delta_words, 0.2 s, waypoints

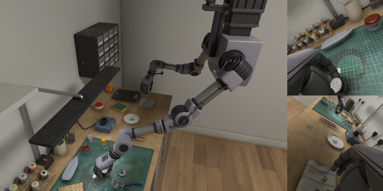R 68 853 1497, 0 100 0, -53 0 -85, 40, tips 15 19 124, 23 75 125, 5 74 125, -13 75 122, -34 75 109. L -176 926 758, 0 100 0, 98 0 19, 30, tips 15 -22 125, 22 -68 125, 5 -67 126, -12 -65 122, -32 -64 109. Base. Camera 960, 2 51 86, 100 -4 0

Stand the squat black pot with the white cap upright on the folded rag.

R right 0 open 1t500500501i500499500m500501500r500500500l500500501 L right 0 close 17t502485497i500505498m500505498r501504500l500501500 B500500500
